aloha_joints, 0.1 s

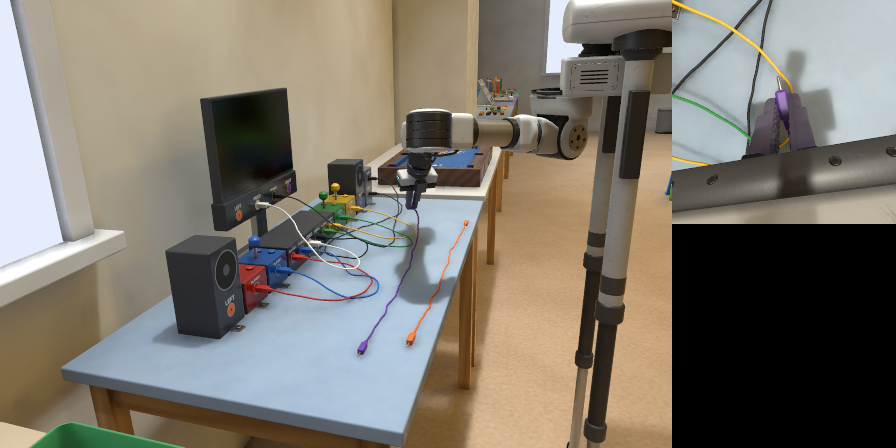R joints -49 98 99 132 -77 -56 -33, 632 -179 81, 24 -35 -91, -83 -56 0, 11. Torso joints 592. Base. Camera 301 1341 500, 34 -89 -29, -94 -34 -6
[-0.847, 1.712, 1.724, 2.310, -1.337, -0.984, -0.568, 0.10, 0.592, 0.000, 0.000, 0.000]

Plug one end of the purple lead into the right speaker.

[-0.698, 1.701, 1.721, 2.221, -1.258, -1.060, -0.835, 0.00, 0.592, 0.000, 0.000, 0.000]
